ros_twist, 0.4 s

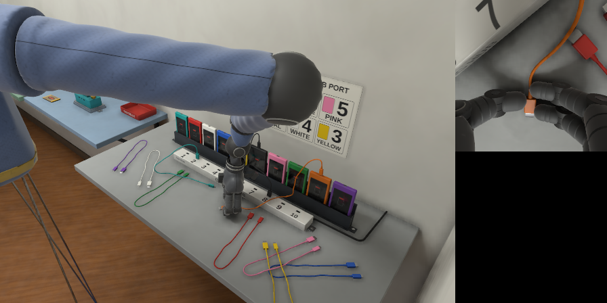R 651 -314 855, -5 10 -99, -55 -83 -5, 6, tips 0 -17 158, 15 7 161, -15 15 160. Base. Camera 39 -950 1661, 58 61 -54, 73 -69 1

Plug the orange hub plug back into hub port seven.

twist: {linear: {x: 0.000, y: 0.000, z: 0.007}, angular: {x: 0.00, y: 0.00, z: 0.00}}
gripper: {position: 0.000}
thumb: {thumb_x: 0.000, thumb_y: 0.005, thumb_z: -0.001}
index: {index_x: 0.000, index_y: -0.004, index_z: 0.000}
middle: {middle_x: 0.000, middle_y: -0.006, middle_z: 0.000}
cmd_vel: {linear: {x: 0.000, y: 0.000}, angular: {z: 0.000}}
